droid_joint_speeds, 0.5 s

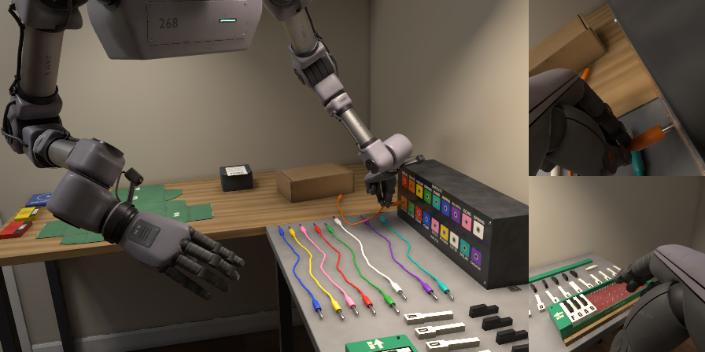R joints -43 5 135 51 -46 -11, 257 -130 252, 10 66 -75, 97 8 21, 96, tips 15 -12 123, 26 105 124, 5 106 125, -16 106 122, -40 102 103. L joints -40 42 74 26 -69 159, -15 662 68, 4 8 -100, 92 -40 0, 0, tips 14 -36 124, 21 -51 126, 5 -48 126, -11 -40 61, -27 -38 55. Torso joints 685. Base. Camera 850 -471 596, -76 58 -29, 62 78 -6

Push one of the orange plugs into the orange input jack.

[0.01, -0.03, 0.00, -0.01, -0.02, -0.01, 0.00, 0.000, 0.000, 0.000, 0.000, 0.000, 0.000, 0.000, 0.000, 0.000, 0.000, 0.000, 0.000, 0.000, 0.000, 0.000, 0.04, 0.05, -0.05, 0.05, 0.00, -0.04, 1.00, -0.007, 0.041, 0.031, 0.002, -0.022, 0.014, 0.000, -0.022, 0.018, 0.000, -0.001, -0.002, 0.000, -0.002, -0.002, 0.000, 0.000, 0.000, 0.000]
